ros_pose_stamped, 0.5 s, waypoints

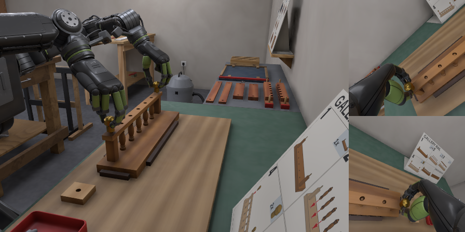R 529 -160 1005, 1 1 -100, 90 -44 0, 19, tips 14 29 124, 24 63 125, 6 64 126, -10 43 56, -22 42 51. L 565 177 1004, 0 0 -100, -98 21 0, 19, tips 15 -30 124, 24 -64 124, 6 -64 125, -10 -43 56, -22 -42 51. Base. Camera 763 -737 1243, -14 92 -36, 99 15 0
right_pose: {position: {x: 0.5293, y: -0.1599, z: 1.0045}, orientation: {x: -0.850, y: -0.527, z: -0.008, w: 0.002}}
right_gripper: {position: 0.0191}
right_thumb: {thumb_x: 0.0145, thumb_y: 0.0291, thumb_z: 0.1238}
right_index: {index_x: 0.0236, index_y: 0.0626, index_z: 0.1250}
right_middle: {middle_x: 0.0056, middle_y: 0.0637, middle_z: 0.1255}
right_ring: {ring_x: -0.0102, ring_y: 0.0434, ring_z: 0.0558}
right_little: {little_x: -0.0219, little_y: 0.0419, little_z: 0.0510}
left_pose: {position: {x: 0.5650, y: 0.1766, z: 1.0040}, orientation: {x: -0.628, y: 0.778, z: 0.001, w: 0.000}}
left_gripper: {position: 0.0189}
left_thumb: {thumb_x: 0.0153, thumb_y: -0.0301, thumb_z: 0.1239}
left_index: {index_x: 0.0238, index_y: -0.0639, index_z: 0.1245}
left_middle: {middle_x: 0.0059, middle_y: -0.0639, middle_z: 0.1246}
left_ring: {ring_x: -0.0100, ring_y: -0.0426, ring_z: 0.0561}
left_little: {little_x: -0.0216, little_y: -0.0418, little_z: 0.0513}
base: {forward: 0.0000, left: 0.0000, turn_left: 0.000}

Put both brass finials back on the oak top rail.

right_pose: {position: {x: 0.5294, y: -0.1596, z: 0.9998}, orientation: {x: -0.997, y: -0.075, z: -0.001, w: 0.001}}
right_gripper: {position: 0.0037}
right_thumb: {thumb_x: 0.0178, thumb_y: 0.0479, thumb_z: 0.1181}
right_index: {index_x: 0.0224, index_y: 0.0540, index_z: 0.1225}
right_middle: {middle_x: 0.0057, middle_y: 0.0532, middle_z: 0.1213}
right_ring: {ring_x: -0.0102, ring_y: 0.0430, ring_z: 0.0558}
right_little: {little_x: -0.0216, little_y: 0.0419, little_z: 0.0510}
left_pose: {position: {x: 0.5657, y: 0.1773, z: 1.0009}, orientation: {x: -0.200, y: 0.980, z: 0.001, w: 0.002}}
left_gripper: {position: 0.0040}
left_thumb: {thumb_x: 0.0173, thumb_y: -0.0542, thumb_z: 0.1149}
left_index: {index_x: 0.0218, index_y: -0.0539, index_z: 0.1215}
left_middle: {middle_x: 0.0060, middle_y: -0.0532, middle_z: 0.1207}
left_ring: {ring_x: -0.0101, ring_y: -0.0429, ring_z: 0.0559}
left_little: {little_x: -0.0211, little_y: -0.0411, little_z: 0.0514}
